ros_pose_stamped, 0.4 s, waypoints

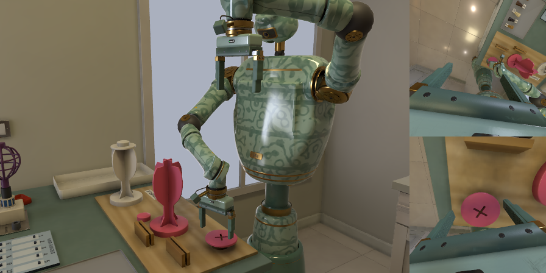R 388 38 88, 0 0 -100, 13 -99 0, 110. L 488 217 577, 1 0 -100, 0 -100 0, 110. Base. Camera 1096 782 628, -65 -73 -21, -75 66 0
right_pose: {position: {x: 0.3877, y: 0.0379, z: 0.0878}, orientation: {x: 0.998, y: 0.067, z: -0.002, w: 0.000}}
right_gripper: {position: 0.1100}
left_pose: {position: {x: 0.4875, y: 0.2168, z: 0.5773}, orientation: {x: -1.000, y: -0.001, z: -0.006, w: 0.000}}
left_gripper: {position: 0.1100}
base: {forward: 0.0000, left: 0.0000, turn_left: 0.000}

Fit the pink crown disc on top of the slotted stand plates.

right_pose: {position: {x: 0.3871, y: 0.0363, z: 0.0475}, orientation: {x: 0.998, y: 0.067, z: 0.000, w: -0.001}}
left_pose: {position: {x: 0.4874, y: 0.2166, z: 0.5773}, orientation: {x: -1.000, y: -0.001, z: -0.006, w: 0.000}}
